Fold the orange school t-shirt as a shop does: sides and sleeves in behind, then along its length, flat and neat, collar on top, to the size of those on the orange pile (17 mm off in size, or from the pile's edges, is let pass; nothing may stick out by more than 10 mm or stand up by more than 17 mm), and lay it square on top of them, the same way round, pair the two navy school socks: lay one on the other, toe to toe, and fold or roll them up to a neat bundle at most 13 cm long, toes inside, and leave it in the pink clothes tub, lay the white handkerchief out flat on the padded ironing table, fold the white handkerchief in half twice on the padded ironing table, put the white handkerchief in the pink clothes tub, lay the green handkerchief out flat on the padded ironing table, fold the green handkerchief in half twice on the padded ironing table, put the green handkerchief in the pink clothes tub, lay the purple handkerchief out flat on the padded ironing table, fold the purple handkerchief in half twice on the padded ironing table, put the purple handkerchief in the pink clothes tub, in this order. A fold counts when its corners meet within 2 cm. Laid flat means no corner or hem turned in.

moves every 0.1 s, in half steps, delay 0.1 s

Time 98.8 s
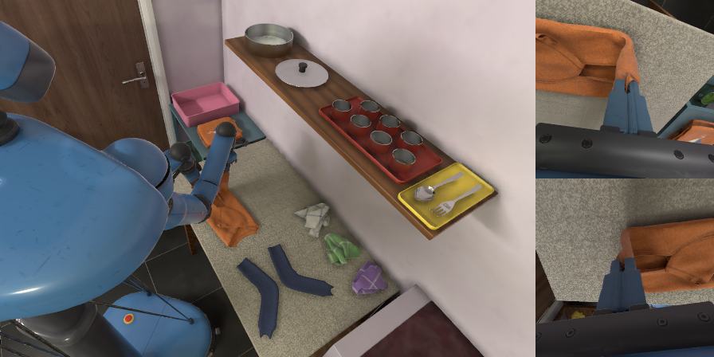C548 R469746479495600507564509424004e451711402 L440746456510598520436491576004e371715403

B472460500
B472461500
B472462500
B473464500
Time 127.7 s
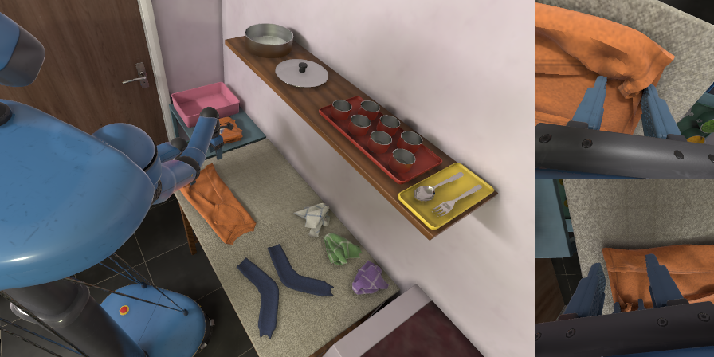C548 R453755514506600504565500424050e439695432 L423781494508599507435500576042e366704432

hold
L501498496500500500490
hold
L502500499500500500493
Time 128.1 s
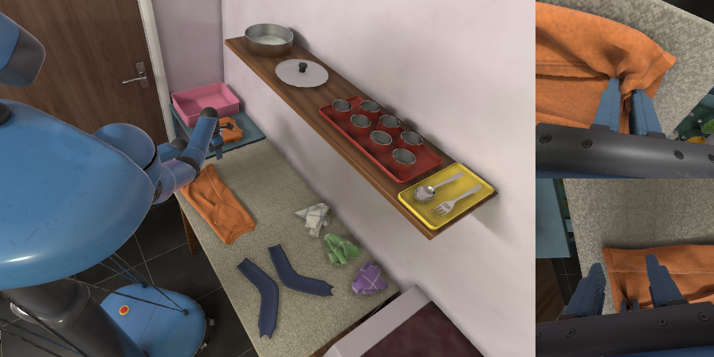C548 R453755514506600504565500424050e439695432 L424781494508599507435500576016e366704432

hold
L501500496500500500495
L501500496500500500495
L501500496
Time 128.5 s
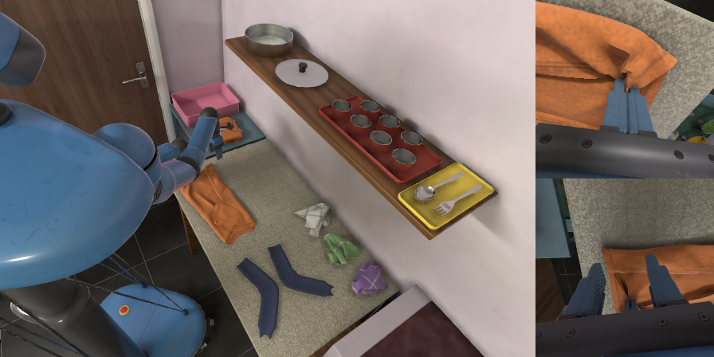C548 R453755514506600504565500424050e439695432 L424781493508599507435500576004e366704432

hold
hold
hold
L499492504493500494500
L498484508488500491500
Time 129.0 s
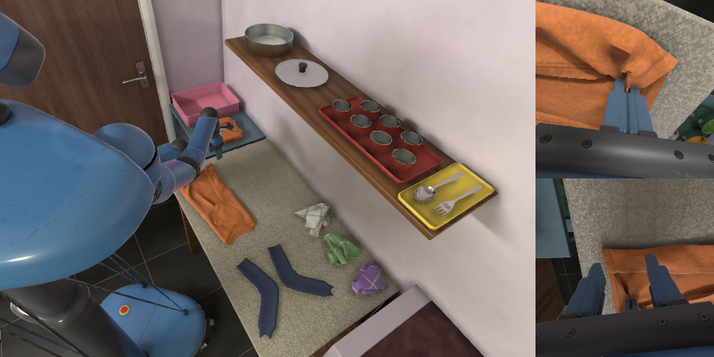C548 R453755514506600504565500424050e439695432 L424781493508599507435500576004e366704432

L496482509486500488500
L496484509486500488500
L496482509486500488500
L496482509485500488500
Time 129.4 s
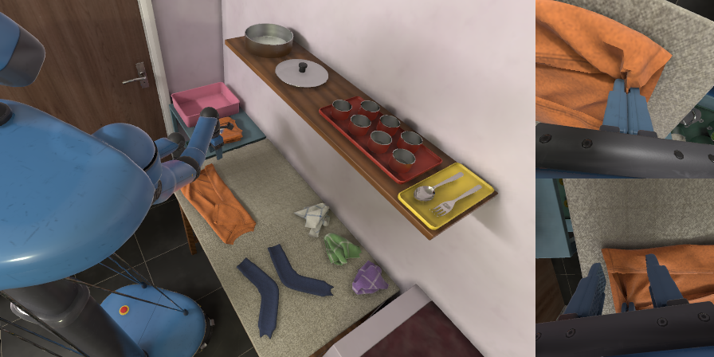C548 R453755514506600504565500424050e439695432 L424778495516599498436512576004e365703436

L495492511481500485500
L497500514480500482500
L497502514483500485500
L497502514486500488500
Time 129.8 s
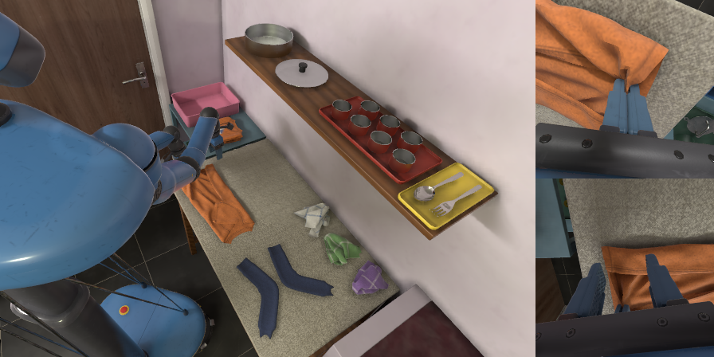C548 R453755514506600504565500424050e439695432 L423776497527595484438530573004e363697443

L498502510486500488500
L495498505490500491500
hold
hold
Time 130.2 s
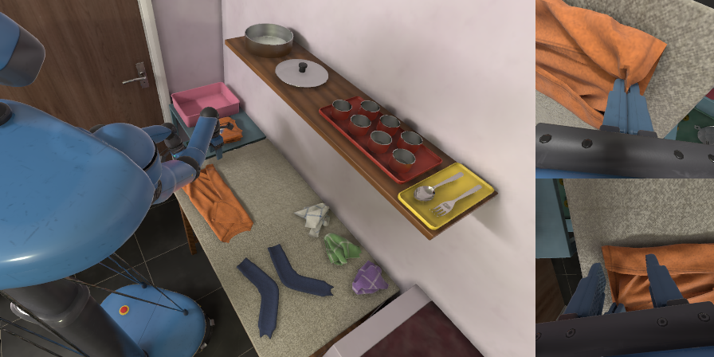C548 R453755514506600504565500424050e439695432 L422776500535590475441542569004e365684454

hold
hold
hold
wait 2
L500504500505500503500
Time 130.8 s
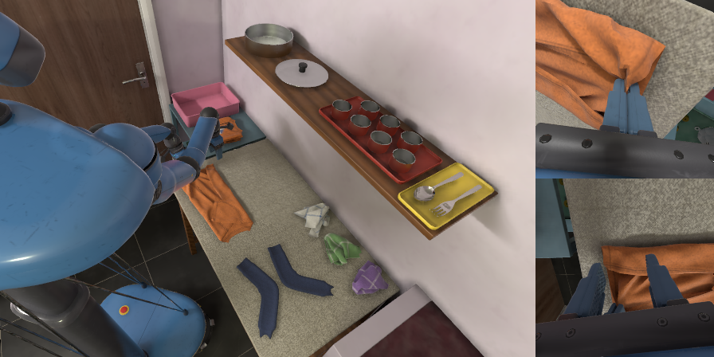C548 R453755514506600504565500424050e439695432 L422776499535590475441542569004e365684454

L500506498511498507500
L501508496515498508500
R500498498 L501508496516498508500
L501508496516498508510
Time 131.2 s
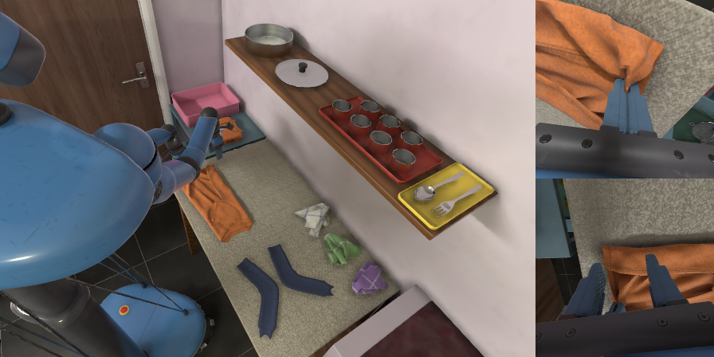C548 R453755514506600504565500424050e439695432 L422778499530594483439533572004e363696445

L499506498511498505503
L500502500504500501506
hold
L500498500
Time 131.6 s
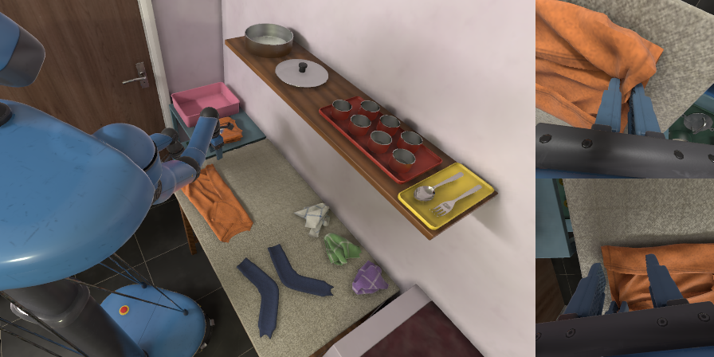C548 R453755513506600504565500424050e439695432 L422779499528596490437526573013e362699442

hold
L498498500500500500505
hold
L498496500500500500508
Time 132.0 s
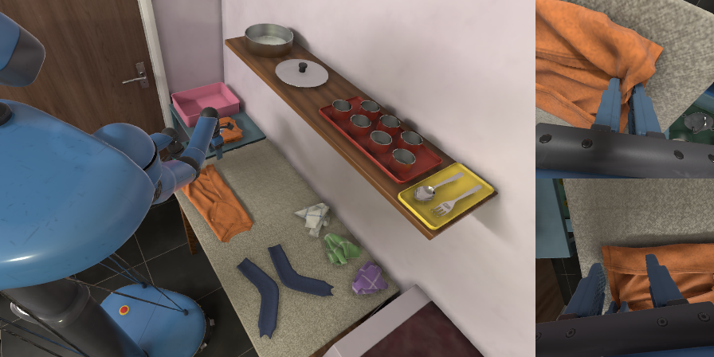C548 R453755514506600504565500424050e439695432 L422778499528596490437526573015e362700442

L494488500
L489478501501500502506
L489474503
L490474499501500502508
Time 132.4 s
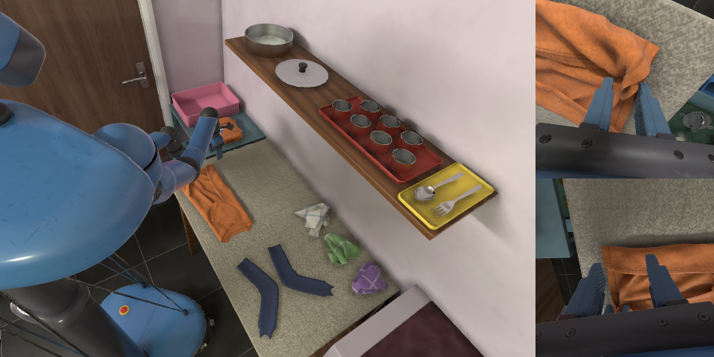C548 R453755514506600504565500424050e439695432 L421776499527596490437525574029e361701440

L490472489505500505500
L491470477508500508508
L491468469508500510500
L491468469508500510508
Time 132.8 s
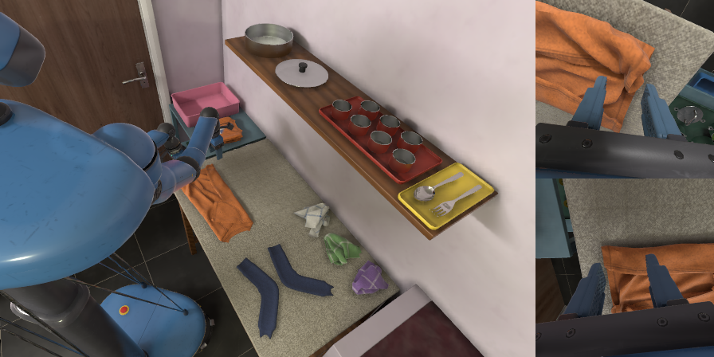C548 R453755514506600504565500424050e439695432 L418769497523597494436520574046e359706435

L491470471508500510500
L490470473508500510508
L492468473508500508500
L493470471508500508508
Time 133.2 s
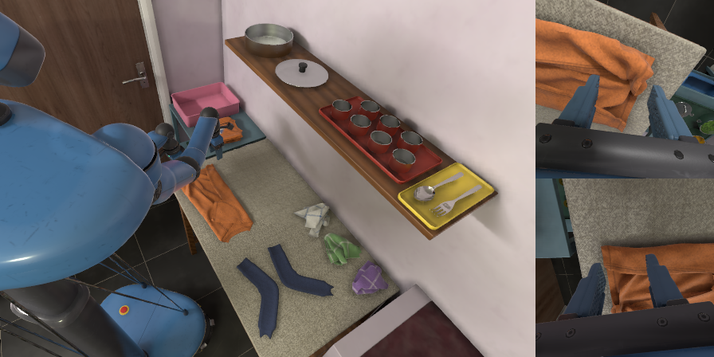C548 R453755513506600504565500424050e439695432 L416762490516599500435510575062e357711428

L491470471508500510500
L492472473506500510500
L496482484
L499496496501502502500
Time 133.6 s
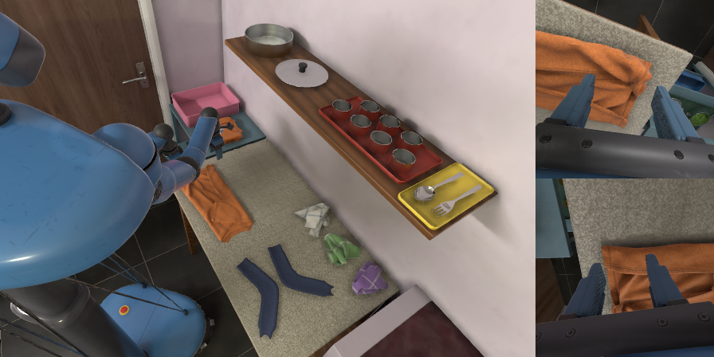C548 R453755513506600504565500424050e439695432 L415756484509599506435501576070e357714423

hold
L500500500500500500500
hold
L500500500500502500500
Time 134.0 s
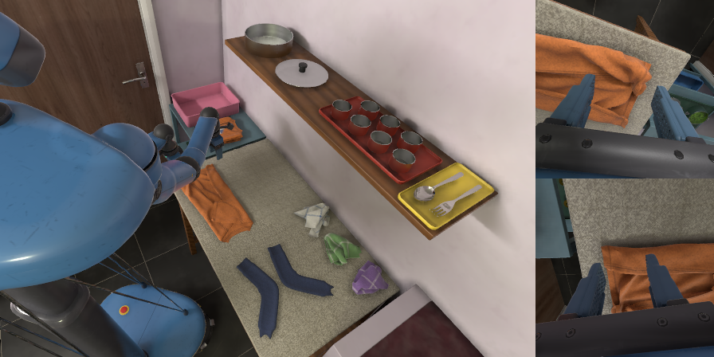C548 R453755514506600504565500424050e439695432 L414755484508599507435500576070e357714422

L501502504500516502500
L502502509500528502500
L502504509500534502500
L502504509500534502500
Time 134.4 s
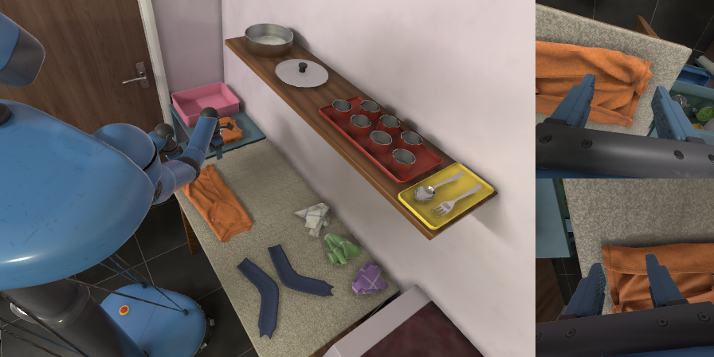C548 R453755513506600504565500424050e439695432 L415756485508600506444500583070e357713423

L501504511501534502500
L502504509501534502500
L502504507500532502500
L502502509500532502500
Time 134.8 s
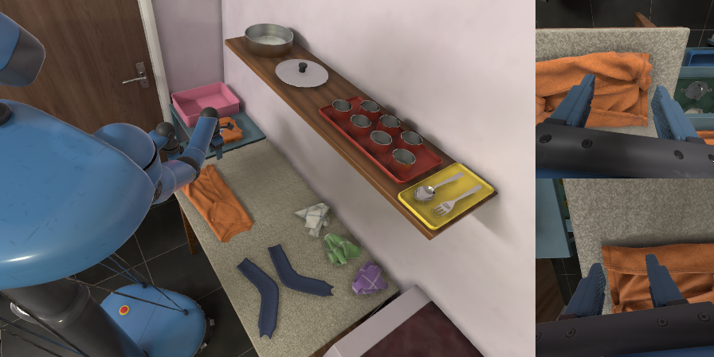C548 R453755514506600504565500424050e439695432 L415757487507600504468499595070e358712426

L501504511501534502500
L502504509501534502500
L500504508500532502500
L500504508500532502500
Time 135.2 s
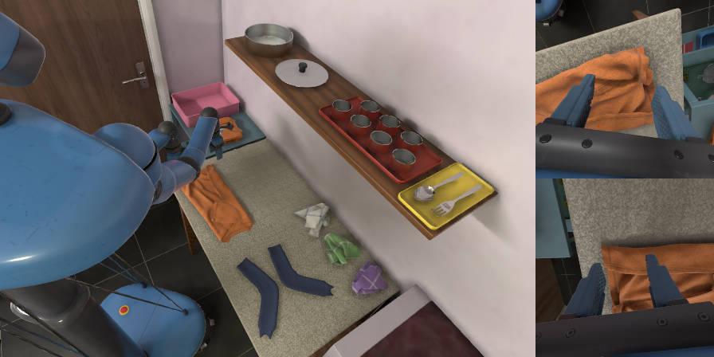C548 R453755514506600504565500424050e439695432 L416758489506600502497498600070e360710428

L501502511501534502500
L501504511501534502500
L502504509501532502500
L502504509501532502500
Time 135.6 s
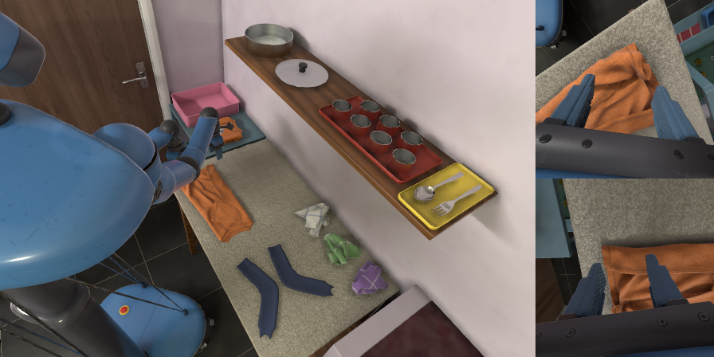C548 R453755514506600504565500424050e439695432 L416759491505600501520498598070e361708430

L502504509500534502500
L500504508499534504500
L499504510501532502500
L501502511501532502500
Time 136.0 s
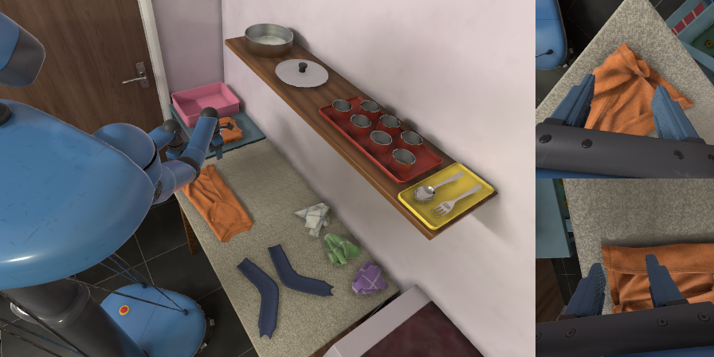C548 R453755514506600504565500424050e439695432 L416760493503600500544499590070e363706432

L502504509500534502500
L502504509500534502500
L501502511501532502500
L502502509501530502500
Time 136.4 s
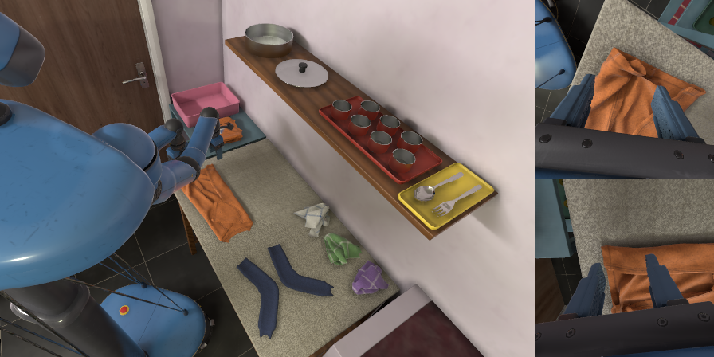C548 R453755514506600504565500424050e439695432 L416761496501600499568500573070e365703435

L501502504500518502500
L500500500
hold
hold
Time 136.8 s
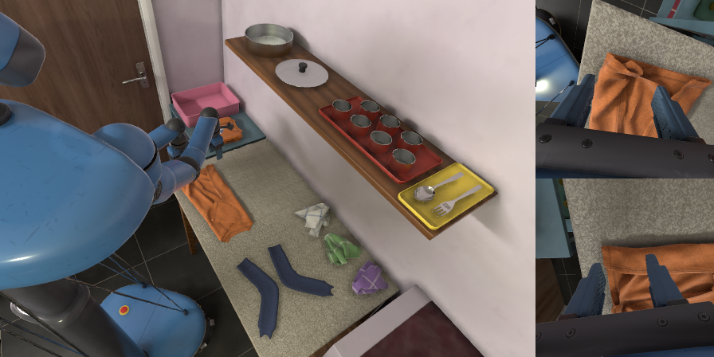C548 R453755514506600504565500424050e439695432 L417762497500600499576501565070e365702436

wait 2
B502501500
B507503501
B513505501
B519507502
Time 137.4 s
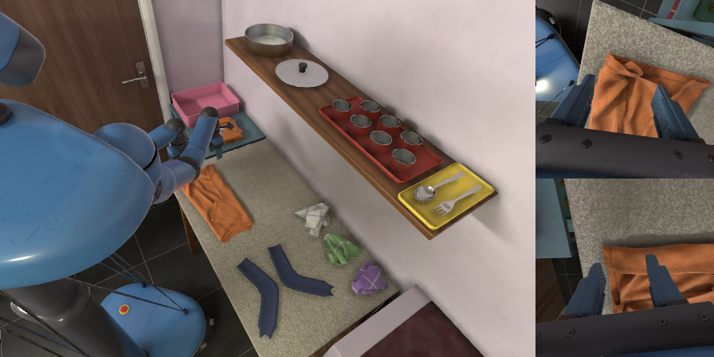C548 R453755514506600505565500424050e439695433 L416761498500600500576500565070e365702437

B524508502
B526509502
B526509502
B524509502
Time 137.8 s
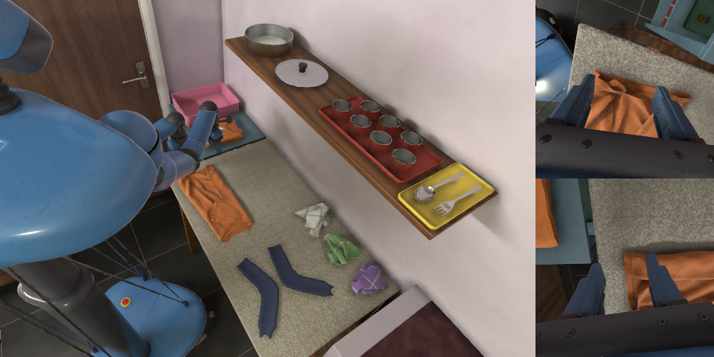C548 R451755526506600504565500424050e437695444 L414762509500600499575501566070e363702447

B520507502
B515505501
B509503501
B504502500
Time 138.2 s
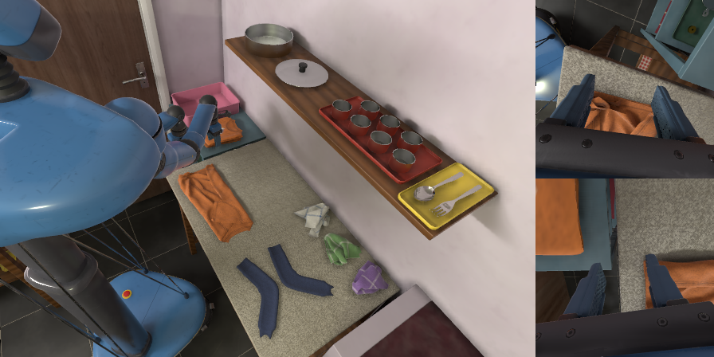C548 R449756536506600504566499424050e436695454 L412762519500600499575501566070e362702457

hold
hold
hold
hold
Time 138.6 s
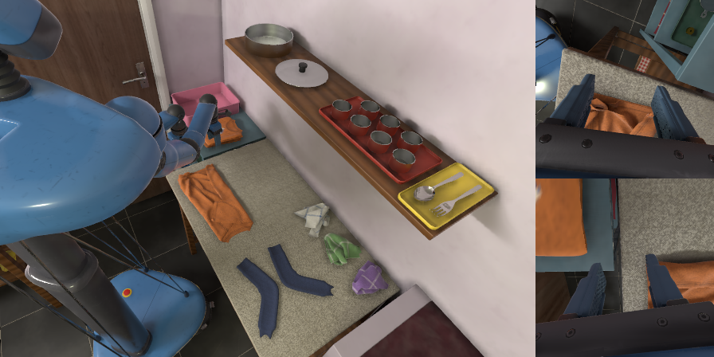C548 R449755537506600505566500424050e436695455 L412761520500600500575500566070e362702458

hold
R500498500 L500498500
R500486500e500486500 L500486500e500486500
R500468498e500468500 L500468498e500468500
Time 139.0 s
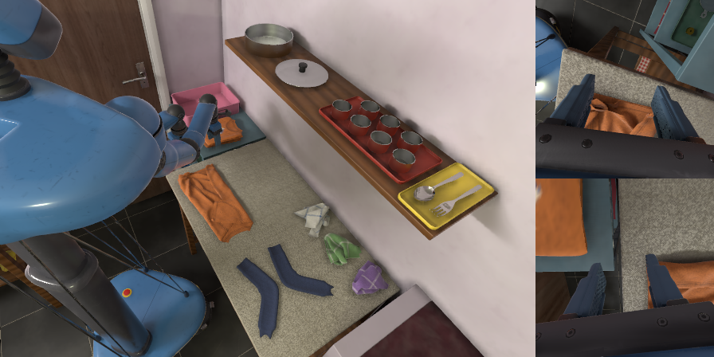C548 R449755537506600504566500424050e436695455 L412761520500600499575501566070e362702458

R500456498e500458500 L500458498e500458500
R499460498e500458500 L499460498e500458500
R498470500e500468500 L498470500e500468500
R500486500e500484500 L500486500e500484500
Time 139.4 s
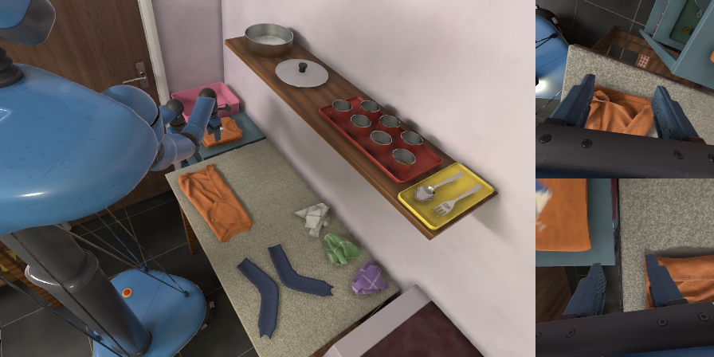C548 R449747537506600505566500424050e436687455 L412753520500600500575500566070e362694458

hold
hold
R500498500 L500498500
hold
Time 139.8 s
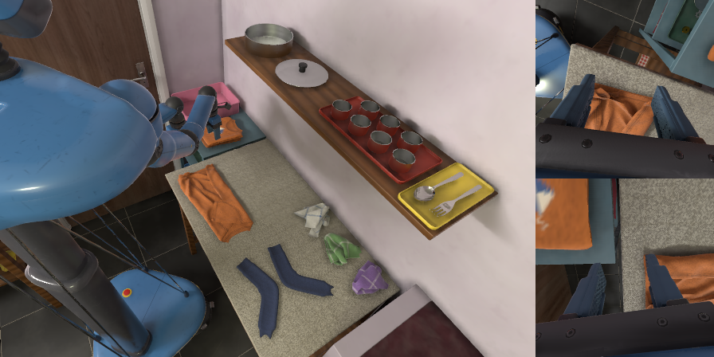C548 R449746537506600504566500424050e436685455 L412752520500600499575501566070e362692458

R499498498500502500500 L500498498500500500497
R501502494500514500500 L501502494
R504506491500526502497 L505508489
R505508489500532502500 L506512485
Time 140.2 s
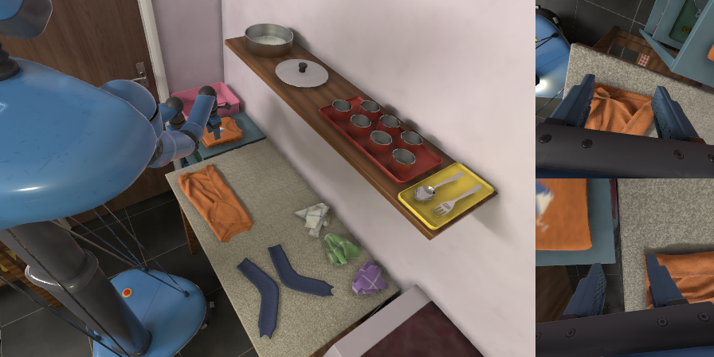C548 R449746537506600504562500422050e436685455 L412752519500600499575501566070e362692458

R503508486501534502500 L506512483
R503508486501534502500 L506510483500500500496
R505508489500534502500 L506510485500500500493
R505508489500534500500 L506510485
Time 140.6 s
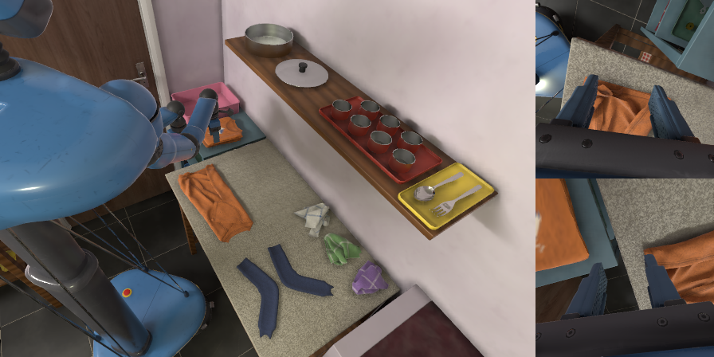C548 R450748534505600503540501408047e436688453 L414755516500600499575501566063e362694456

R503508488500532500497 L506512485
R503508488500532502500 L506512485
R505508489501534502500 L506510485500502500495
R505508487501534502500 L506510483
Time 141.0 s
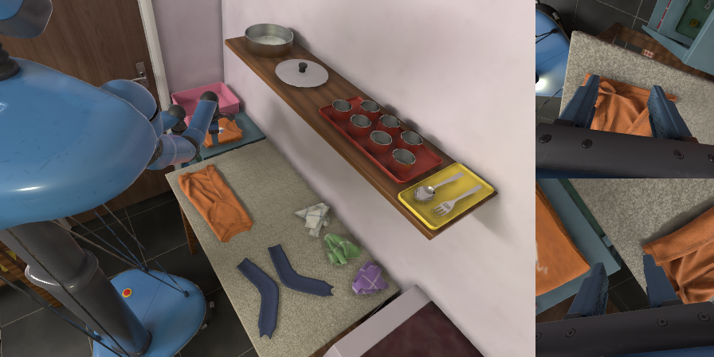C548 R451750531505600502515501401044e436689451 L415757513500600499575501566060e362695454

R503508486500534502500 L506512483
R503508486500534502500 L506512485
R505508489500532502497 L506510485500500498495
R505508489500532502500 L506510485
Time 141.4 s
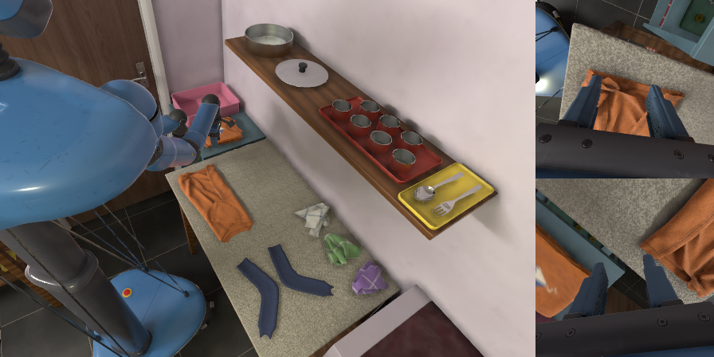C548 R452752529504600501488502401044e437691449 L417760509499600499576501565055e362696452

R503508488500534502496 L506510485
R503508486501534502500 L504512483
R503508486501532502500 L506512483500500500495
R503508488500532502500 L506510485
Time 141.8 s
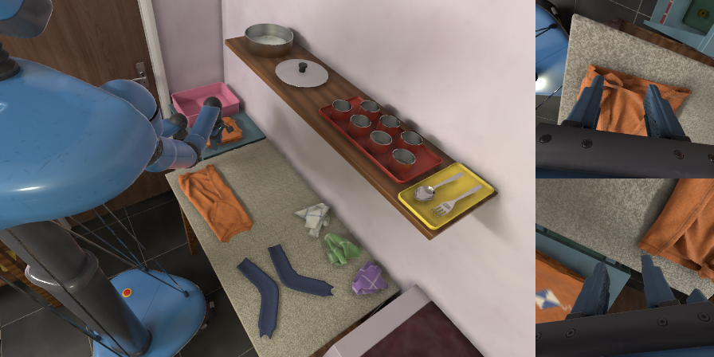C548 R453754526502600501463501407040e438693447 L418763506500600500576500565050e361698449

R505508489500534500500 L506510485
R505510487500534500500 L506512485
R505508489500534502497 L506512485500502500495
R505508489500534502500 L506512483
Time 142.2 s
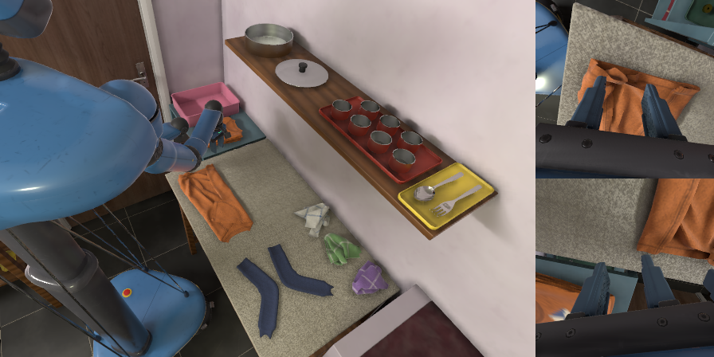C548 R454756523501600500440501420040e438695445 L419765502500600500576500565045e361699448

R503508488500532502500 L506510485
R502504492501520502500 L502506490
hold
hold
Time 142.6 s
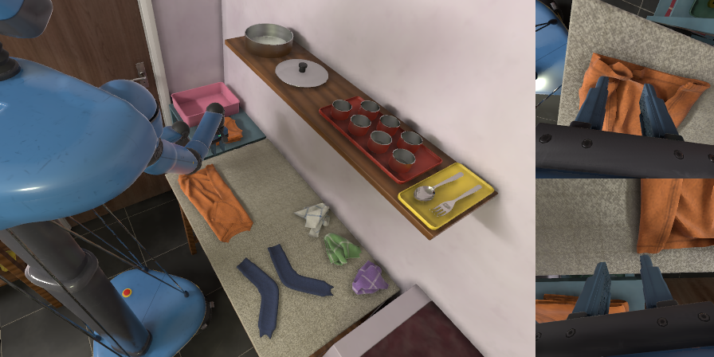C548 R455757521500600500424500435037e439696443 L420767499500600500576500565040e362700446

hold
hold
R498500500
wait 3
L500514500
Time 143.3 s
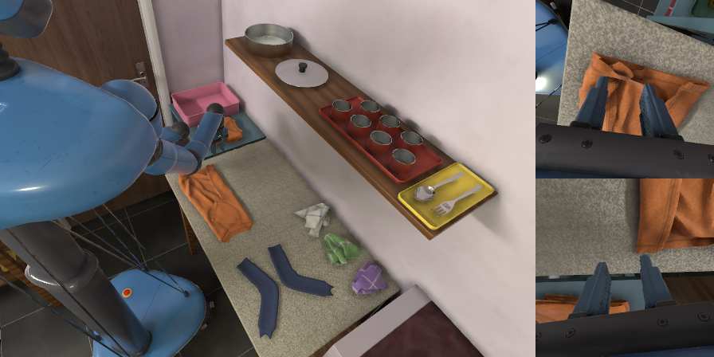C548 R454757521500600500424500435037e439696443 L420767499500600500576500565040e362700446

L500530502
L498536501
L498534500
L498534500
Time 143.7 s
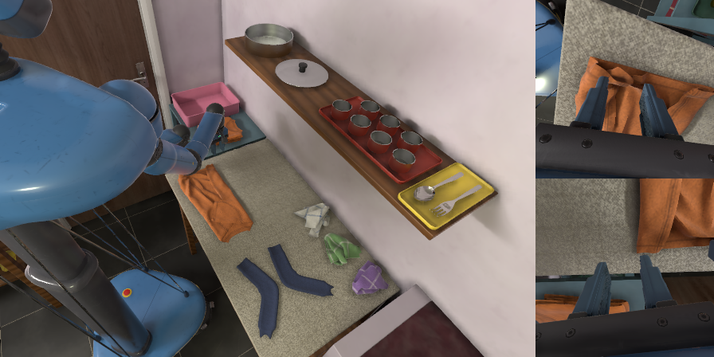C548 R454757521500600500424500435037e439696443 L420774500500600500576500565040e363698447

L498532501502500500492
L498518500
L499504498500500500490
hold
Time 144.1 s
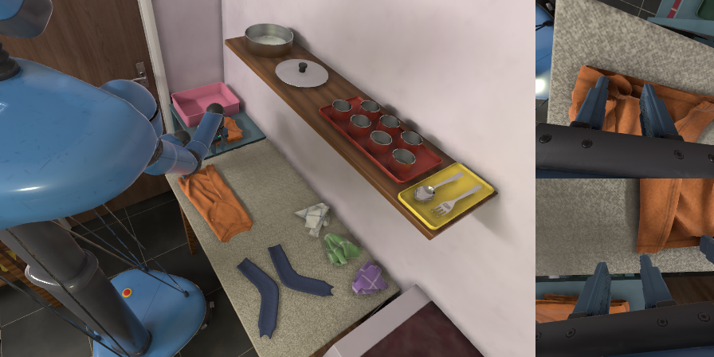C548 R454757521500600500424500435037e439696443 L420779500500600500576500565040e363698448

L497500497500500500490
L497500497500500500490
L497500497500500500490
L498498500500500500490
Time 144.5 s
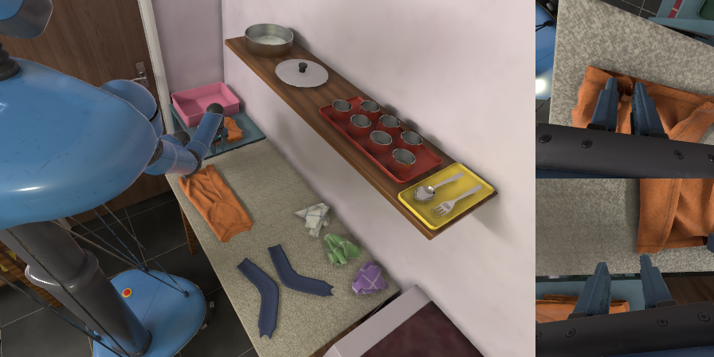C548 R454757521500600500424500435037e439696443 L419779499500600500576500565020e363698447

L498500500500500500493
L499500498500500500495
L497500497
hold
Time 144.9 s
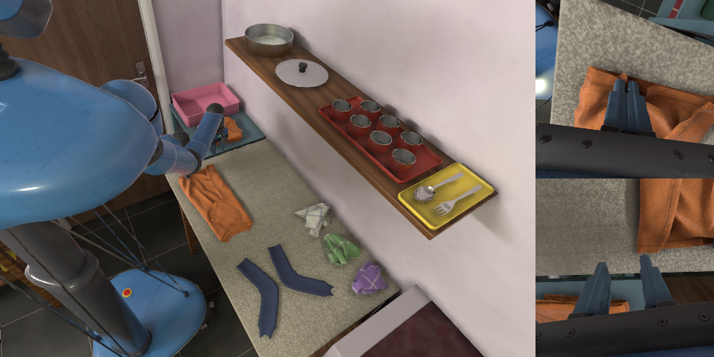C548 R454757521500600500424500435037e439696443 L419779499500600500576500565003e362699447

L499498498
L497490495502500499500
L494480492505500495500
L492476490503500495500
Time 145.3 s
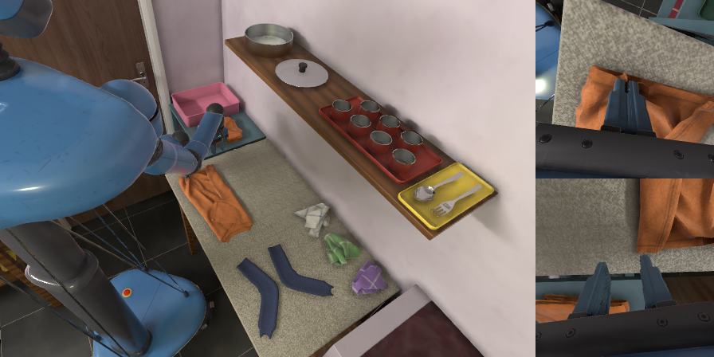C548 R454757521500600500424500435037e439696443 L419778498500600501576499565003e361700446

L490476489503500495500
L492476490505500495500
L492478490505500495500
L492476490503500495500
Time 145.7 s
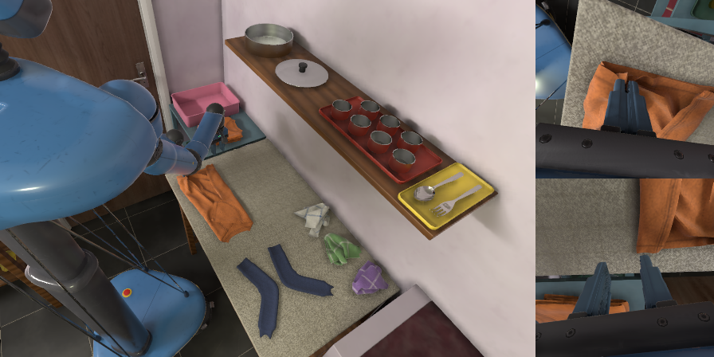C548 R454757521500600500424500435037e439696443 L417772496505600505576493565003e354706439

L492478490503500495500
L489482487506500493500
L485486484506500493500
L485490484506500491500
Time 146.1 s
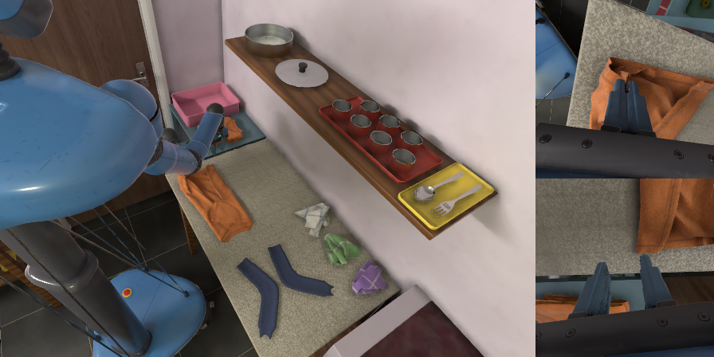C548 R454757521500600500424500435037e439696443 L415768494509599508576488564003e350709435

L485490484506500491500
L484490483506500491500
L485488484508500492500
L486488482508500492500
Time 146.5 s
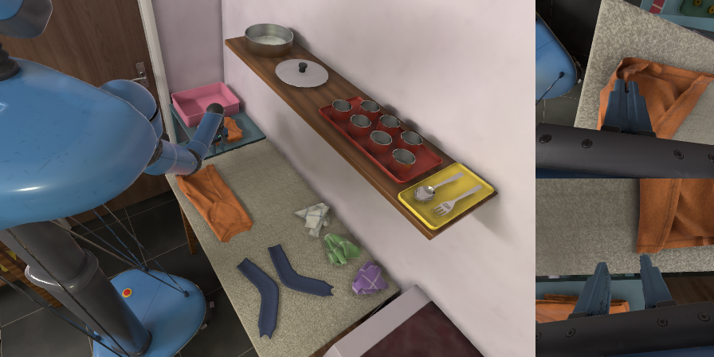C548 R454757521500600500424500435037e439696443 L411766490516598513574480564003e343713429

L485490484506500491500
L490494489
hold
hold
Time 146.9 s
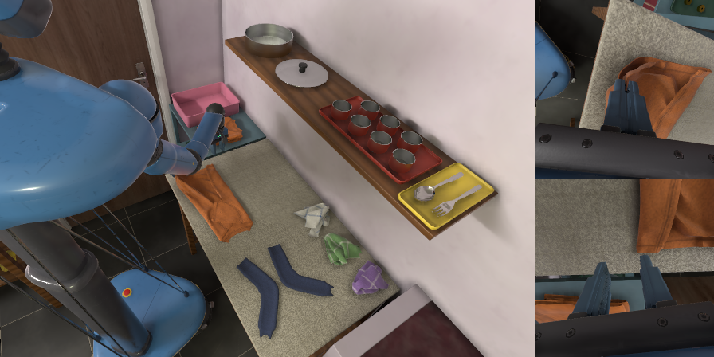C548 R454757521500600500424500435037e439696443 L408764487521596518573472562003e337715423

hold
hold
R487514493
R473528483
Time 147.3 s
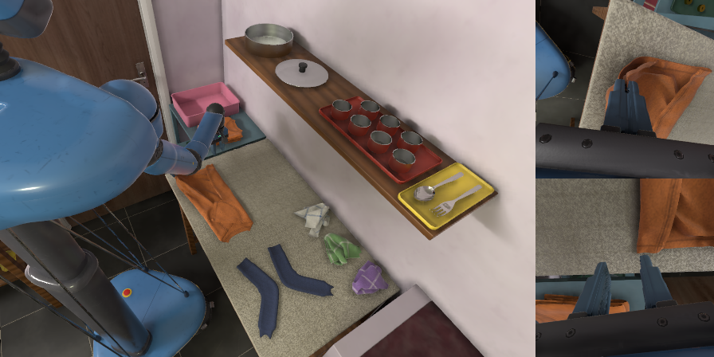C548 R454757521500600500424500435037e439696443 L409764487521596518573473563003e337715423

R468534480
R469534482
R469534482498500500500
R469534482
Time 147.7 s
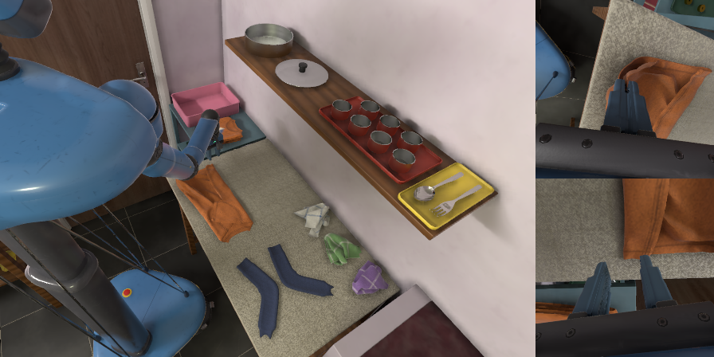C548 R447765517500600500424500435037e435700438 L408764487521596518573473563003e337715423

R469532484
R471530482
R482518489
hold
